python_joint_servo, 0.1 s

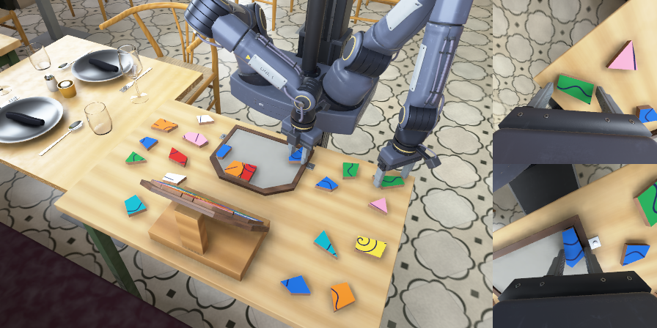R joints -21 68 38 101 -64 58 -67, 315 124 28, -1 0 -100, 25 97 0, 37. L joints 25 20 -20 131 -25 18 32, 259 390 21, 0 0 -100, 78 -62 0, 84. Torso joints 488. Base. Camera 1048 374 789, -60 -35 -72, -50 87 -1
right.servo_j([-0.372, 1.184, 0.665, 1.770, -1.110, 1.007, -1.174])
right.gripper.move(0.037)
left.servo_j([0.428, 0.349, -0.358, 2.281, -0.435, 0.314, 0.550])
left.gripper.move(0.084)
torso.move(0.488)
base.move(0.000, 0.000, 0.000)

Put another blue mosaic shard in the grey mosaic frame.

right.servo_j([-0.373, 1.189, 0.661, 1.770, -1.115, 1.001, -1.171])
right.gripper.move(0.027)
left.servo_j([0.432, 0.360, -0.359, 2.281, -0.435, 0.303, 0.550])
